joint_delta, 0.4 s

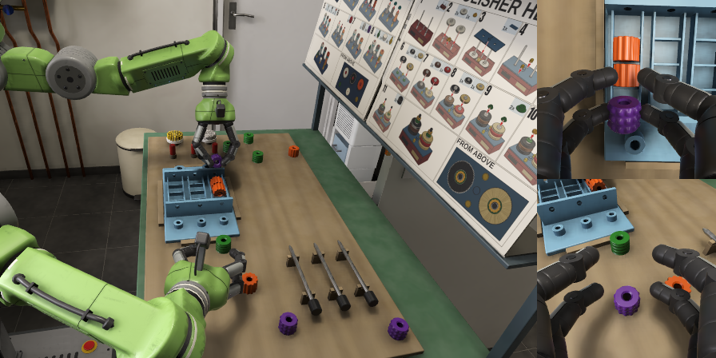R joints 37 -19 74 34 112 -129 39, 496 -232 87, 35 84 -40, 92 -38 0, 44, tips 18 -30 147, 18 30 147, -18 29 146, -18 -30 146. L joints -2 -5 80 32 71 -133 57, 541 85 103, 0 -37 -93, -100 0 0, 15, tips 18 16 145, 18 -15 145, -18 -20 146, -18 20 146. Torso joints 732. Base. Camera 424 -713 582, 25 80 -54, 97 -24 9

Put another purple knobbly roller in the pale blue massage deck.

R494517453496474533451498t500501500i500499500m500500500r500500500 L420524478497370492547503t500501500i500498500m500504499r500496499 B500500500
